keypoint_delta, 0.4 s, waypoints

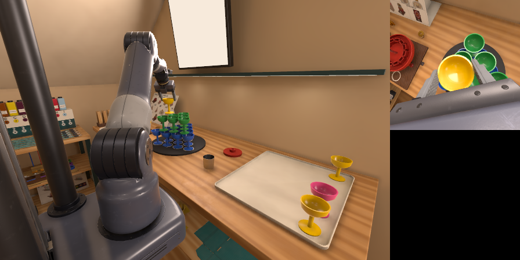R -168 140 1094, 8 82 57, 99 -1 -13, 70. Base. Camera 445, -1 30 95, 100 2 0

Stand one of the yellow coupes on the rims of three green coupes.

R503500499505500498493500500 B500500500
